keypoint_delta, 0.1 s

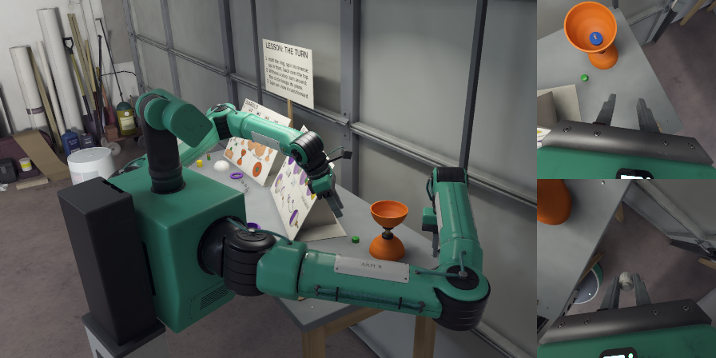R 411 736 1058, 0 100 -1, 95 -1 -31, 24. L 157 668 1203, 40 91 -7, -17 1 -98, 38. Base. Camera 871, -3 42 91, 100 7 0

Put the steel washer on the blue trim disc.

R500500500508500497492500503 L459516487483501487502502482 B500500500
